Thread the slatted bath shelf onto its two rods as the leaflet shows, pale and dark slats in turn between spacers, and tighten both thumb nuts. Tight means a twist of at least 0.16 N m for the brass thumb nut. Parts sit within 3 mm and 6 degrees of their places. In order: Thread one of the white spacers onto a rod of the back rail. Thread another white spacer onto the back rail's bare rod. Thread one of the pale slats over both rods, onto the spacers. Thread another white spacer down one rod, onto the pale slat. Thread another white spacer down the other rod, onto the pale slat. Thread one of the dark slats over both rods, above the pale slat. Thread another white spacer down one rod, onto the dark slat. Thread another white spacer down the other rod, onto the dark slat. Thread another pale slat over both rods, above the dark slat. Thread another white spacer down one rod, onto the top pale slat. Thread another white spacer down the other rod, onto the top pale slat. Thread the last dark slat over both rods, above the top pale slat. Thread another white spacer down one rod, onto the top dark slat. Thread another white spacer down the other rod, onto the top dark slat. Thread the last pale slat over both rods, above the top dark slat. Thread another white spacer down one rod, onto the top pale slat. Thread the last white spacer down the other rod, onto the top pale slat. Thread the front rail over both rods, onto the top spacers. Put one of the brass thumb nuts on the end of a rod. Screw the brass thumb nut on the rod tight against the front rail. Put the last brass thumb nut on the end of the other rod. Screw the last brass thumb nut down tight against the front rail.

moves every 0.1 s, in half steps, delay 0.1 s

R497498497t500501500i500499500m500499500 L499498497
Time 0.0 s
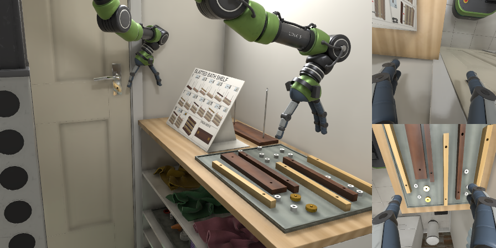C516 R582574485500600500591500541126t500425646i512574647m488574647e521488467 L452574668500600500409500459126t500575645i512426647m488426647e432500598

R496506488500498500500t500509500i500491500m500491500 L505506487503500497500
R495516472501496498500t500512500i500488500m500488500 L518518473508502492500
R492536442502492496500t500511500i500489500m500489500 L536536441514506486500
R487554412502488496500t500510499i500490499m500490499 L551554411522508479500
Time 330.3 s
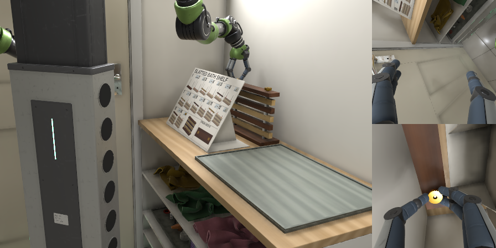C516 R559563646499600500403499475017t500483643i512517645m488517645e507505562 L398591584534564569472577442126t500575645i512426647m488426647e353494491

R500498496499642497500
R497496496499638497500
R497496496496628498500t500518492i500484494m500484494
R497496496496594498500t500506498i500494498m500494498
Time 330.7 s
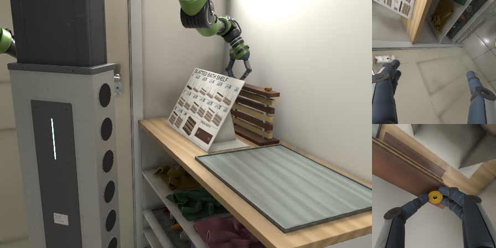C516 R559563646500600501416499554017t500483643i512517645m488517645e510495575 L398591584534564569472577442126t500575645i512426647m488426647e353494491

R499496497498548499500t500499500i500501500m500501500
R499498497498478499500t500498500i500502500m500502500
R501498498499418502500m500502500
R499498497499380502500
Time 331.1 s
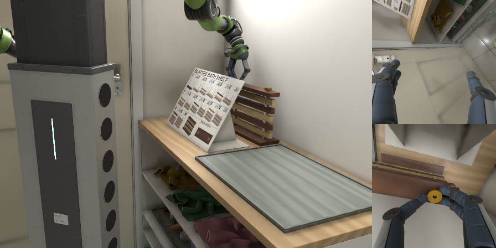C516 R559563646500600500427500569022t500480643i512519646m488519646e514488581 L398591584534564569472577442126t500575645i512426647m488426647e353494491

R499498497500364500500
R499498497501360498500
R500498500501358498500
R500498500501358498500
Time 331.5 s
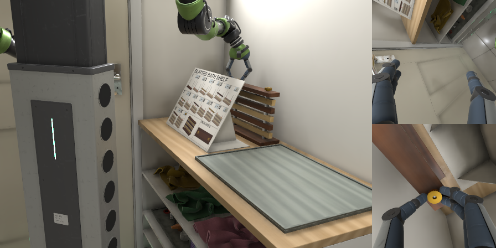C516 R559563646499600500400499497023t500479643i512519646m488520646e508500569 L398591584534564569472577442126t500575645i512426647m488426647e353494491

R500498500504364497500t500496502i500498501m500498501
R500498500504398497500i500497501m500497501
Rt500496502
R499498497503516499500t500504499i500497499m500497499
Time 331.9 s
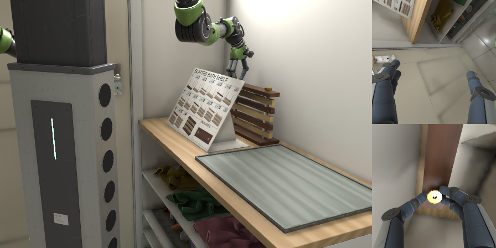C516 R559562647500600499426500433025t500476645i512519647m488519647e507506559 L398591584534564569472577442126t500575645i512426647m488426647e353494491

R500500496502578501500t500516494i500488495m500489495
R500498496500618500500t500527488i500480491m500481492
R501498498500636500500t500526488i500480491m500480491
R501496498499642497500i500480491m500479491
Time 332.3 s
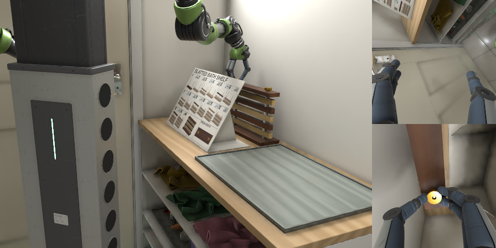C516 R559563646499600500405499468018t500481643i512515645m488516645e507505561 L398591584534564569472577442126t500575645i512426647m488426647e353494491

R500496496499642497500
R500494496499642497500
R500494496496636498500t500519492i500484494m500484494
R500494496496604498500t500506498i500494498m500494498
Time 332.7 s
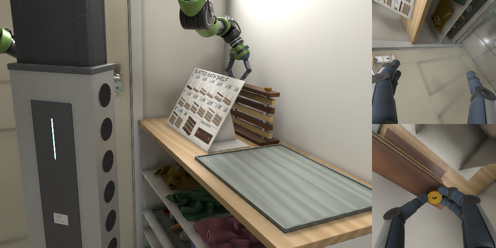C516 R559563646499600501413499549017t500482643i512515645m488516645e510496574 L398591584534564569472577442126t500575645i512426647m488426647e353494491

Rt500499500i500501500m500501500
R500496496498486499500t500498500i500502500m500502500
R501496498500422500500t500498500
R499498497500380500500
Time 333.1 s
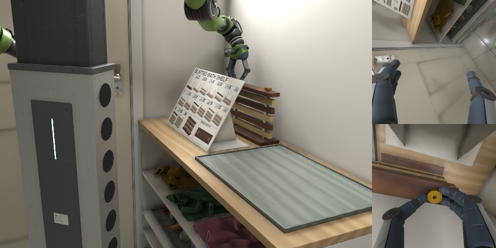C516 R559563646500600500427500568022t500479643i512518646m488519646e513488581 L398591584534564569472576442126t500575645i512426647m488426647e353494491

R499498497500364500500
R499498497500360500500
R500498500501358498500
R502498501503358499500
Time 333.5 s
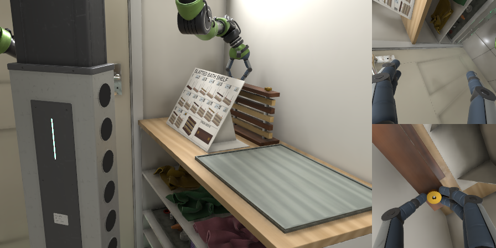C516 R559562646499600499400499497023t500478644i512518646m488519646e508500569 L398591584534564569472577442126t500575645i512426647m488426647e353494491

R500498500504364497500t500496502i500498501m500498501
R502498501504398497500t500502501i500497500m500497500
Rt500514495i500489496m500489496
R501498498503516499500t500526489i500481492m500481492
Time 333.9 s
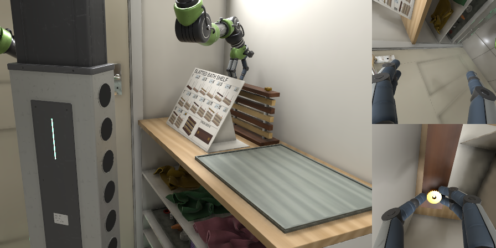C516 R559562647500600499426500433023t500478645i512517646m488518646e507506559 L398591584534564569472577442126t500575645i512426647m488426647e353494491

R499498497502578501500t500524488i500479491m500480491
R499498497500620500500t500525488i500478491m500478491
R499496497501636498500i500479491
R500496496501640498500
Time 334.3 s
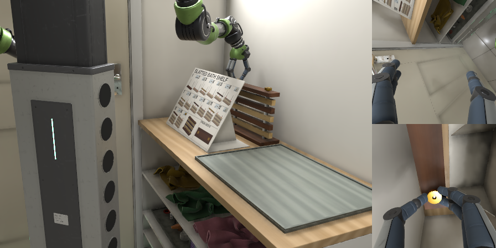C516 R559563646499600500405499469017t500481643i512515645m488516645e507505561 L398591584534564569472577442126t500575645i512426647m488426647e353494491

R500496496499642497500
R498496495498642499500
R498496495496636498500t500519492i500484494m500484494
R498496495496604498500t500507498i500494498m500494498
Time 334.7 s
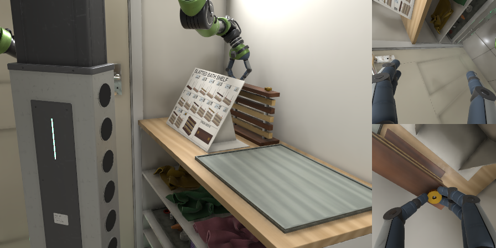C516 R559563646499600501413499549017t500481643i512515645m488516645e510496574 L398591584534564569472577442126t500575645i512426647m488426647e353494491

Rt500499500i500501500m500501500
R500496496500486500500t500498500i500502500m500502500
R499498497500422500500t500498500i500502500m500502500
R501498498500380500500
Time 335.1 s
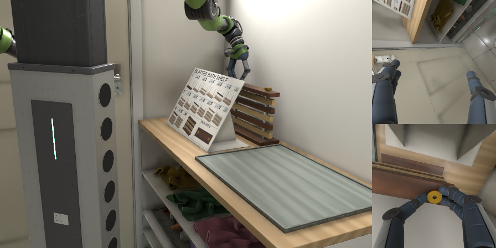C516 R559563646499600500427500569022t500479644i512518646m488519646e514488581 L398591584534564569472576442126t500575645i512426647m488426647e353494491

R501496498501364498500t500499500
R501496498501358498500
R500498500503358499500
R499498502503358499500
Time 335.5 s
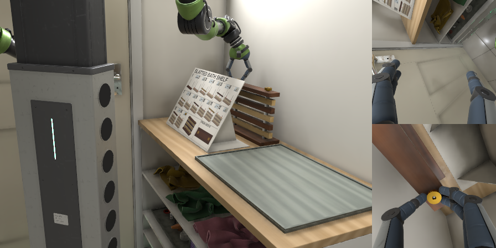C516 R559563646499600499400499497024t500478644i512518646m488520646e508500569 L398591584534564569472577442126t500575645i512426647m488426647e353494491

R501498503504366497500
R502496501505404496500
hold
Ri500501500m500501500
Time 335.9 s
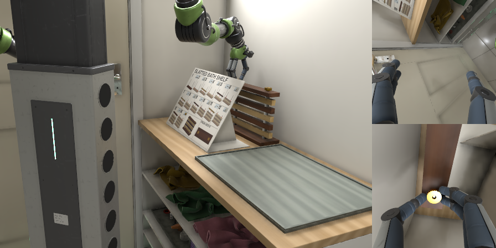C516 R559562647500600499425500434024t500478644i512518646m488520646e507506559 L398591584534564569472577442126t500575645i512426647m488426647e353494491

Rt500503500
hold
Rt500500501i500503500m500502500
Rt500496502i500497501m500496501
hold
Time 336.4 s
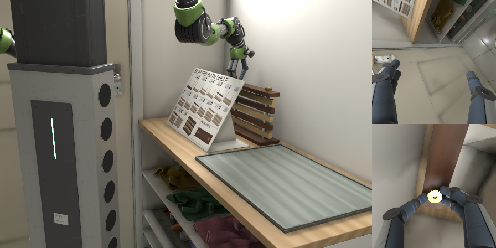C516 R560562647501600500427501431024t500479644i512520646m488521646e507507558 L398591584534564569472577442126t500575645i512426647m488426647e353494491

Ri500496500
R500498500t500506498i500496498m500497498
R500498500499524502500t500518494i500488495m500488495
R501498498499568502500t500527487i500481491m500481491
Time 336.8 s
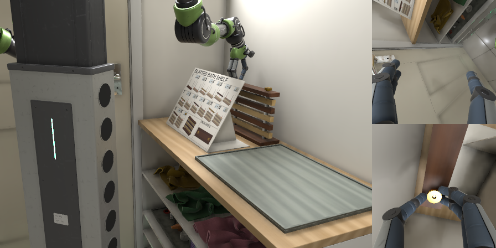C516 R559562647500600500427500432021t500479645i512517646m488518647e507507558 L398591584534564569472577442126t500575645i512426647m488426647e353494491

R501498498500608500500t500526487i500479490m500479490
R499498497501632498500t500526487i500478490m500478490
R499496497499640497500t500525488
R500496496499642497500
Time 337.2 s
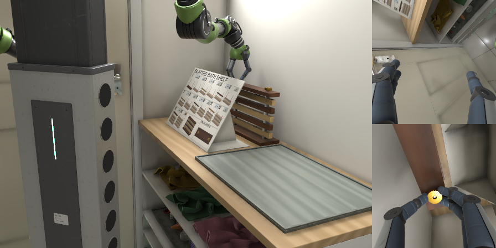C516 R560563647499600500401499485017t500482643i512516645m488516646e507504563 L398591584534564569472577442126t500575645i512426647m488426647e353494491

R500496496499640497500
R499496497498636499500
R500496496496612498500t500513495i500489496m500488496
R500496496496574498500t500501500i500499500m500500501
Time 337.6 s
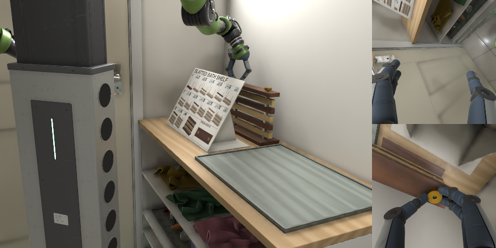C516 R559563646500600501421499561017t500482643i512516645m488516646e511493577 L398591584534564569472577442126t500575645i512426647m488426647e353494491

R499496497498514499500t500499500i500501500m500501500
R499498497500446500500t500498500i500502500m500502500
R499498497499396502500m500502499
R499498497500370500500t500499500
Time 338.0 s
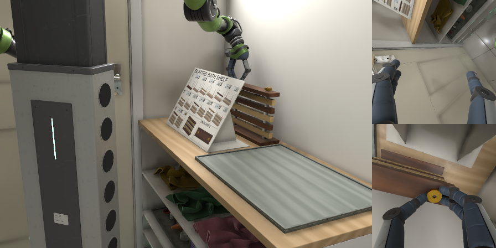C516 R559563647500600500422500562022t500479644i512519646m488518646e513489580 L398591584534564569472577442126t500575645i512426647m488426647e353494491

R501498498500362500500
R501498498501360498500t500500499
R501498498501358498500
R498498499502358496500
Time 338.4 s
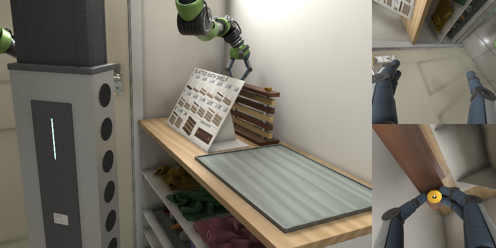C516 R559563647499600499401499487024t500478644i512519646m488520646e508501567 L398591584534564569472577442126t500575645i512426647m488426647e353494491

R500498500504380497500t500500502i500497501m500497501
R502498501504418497500t500495503
R501498498503480499500t500495502m500497501
R499498497502548501500t500504499i500496498m500497499
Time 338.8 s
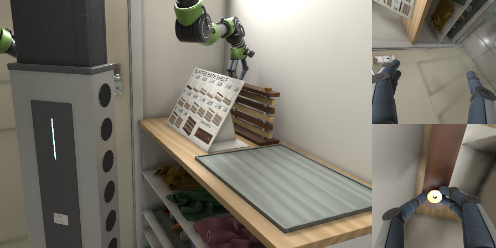C516 R560562647500600500428500431026t500476645i512519647m488519647e507506558 L398591584534564569472577442126t500575645i512426647m488426647e353494491

R499500497502600501500t500518493i500487494m500488495
R501498498500630500500t500528488i500480491m500481491
R501496498499640497500t500526487i500480491m500479491
R501496498499644497500t500525488i500480491m500478490
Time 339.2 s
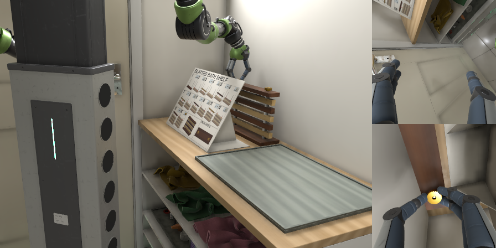C516 R559563646499600500402499478017t500481643i512514645m488517646e507504562 L398591584534564569472577442126t500575645i512426647m488426647e353494491

R501494498499644497500
R501494498499644497500t500524489
R501494498497622496500t500513495i500490496m500488496
R502494496497586496500t500501500i500500501m500500501
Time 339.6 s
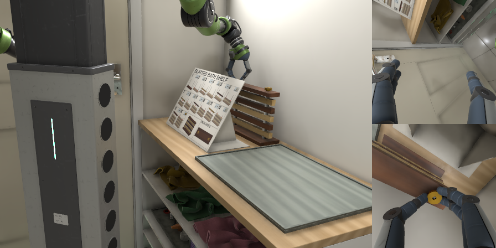C516 R559563646499600501418499557017t500481643i512514645m488517646e511494576 L398591584534564569472577442126t500575645i512426647m488426647e353494491

R502494496496524498500t500499500i500502500m500501500
R501496498498454499500t500498500i500502500m500502500
R501498498500400500500i500501499m500501499
R499498497500372500500
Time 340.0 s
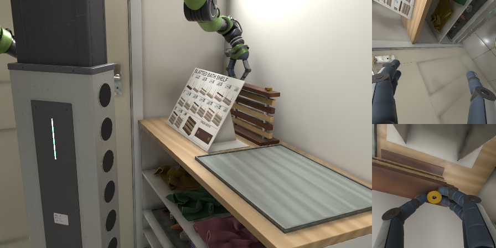C516 R559563647500600500422500562022t500478644i512517646m488519646e513489580 L398591584534564569472577442126t500575645i512426647m488426647e353494491

R502496496500362500500
R501498498501358498500
R501498498501358498500
R500498500502358496500t500502499
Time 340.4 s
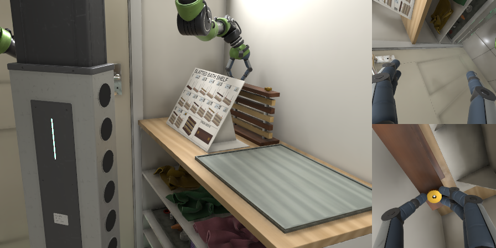C516 R559563647499600499401499487023t500478644i512518645m488519646e508501567 L398591584534564569472577442126t500575645i512426647m488426647e353494491

R500498500504380497500t500496502i500503501m500497501
R502496501504418497500
R501498498503480499500
R499500497500548500500t500509497i500492498m500494497
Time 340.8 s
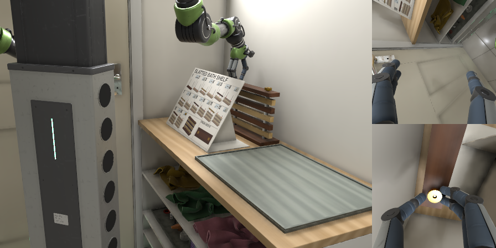C516 R560562647500600500428500431027t500475645i512521646m488519647e507506558 L398591584534564569472577442126t500575645i512426647m488426647e353494491

R498500495500602500500t500522491i500483494m500485493
R499498497500630500500t500529486i500477491m500479490
R502496496501640498500t500524489i500482493m500481492
R502496496499642497500t500524489i500481492m500480492
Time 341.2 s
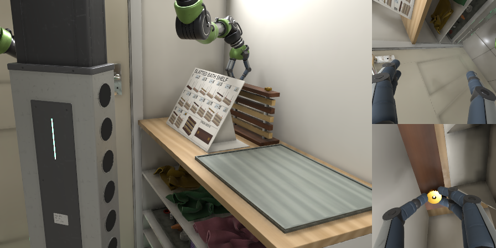C516 R559563647499600500402499479017t500481643i512515645m488516645e507504563 L398591584534564569472577442126t500575645i512426647m488426647e353494491

R500494496499642497500
R500494496497642496500
R500494496496622498500t500512495i500490496m500489496
R500494496496584498500t500501500i500499500m500500499
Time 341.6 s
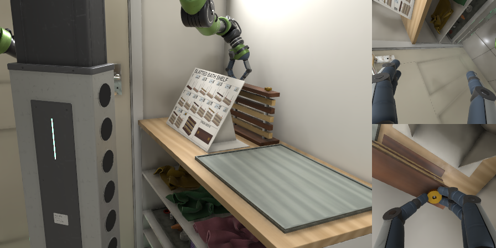C516 R559563646499600501418499557017t500481643i512516645m488516645e511494576 L398591584534564569472577442126t500575645i512426647m488426647e353494491

R500496496498522499500t500499500i500501500m500501500
R502496496500450500500t500498500i500501500m500501500
R501498498500398500500
R499498497500370500500
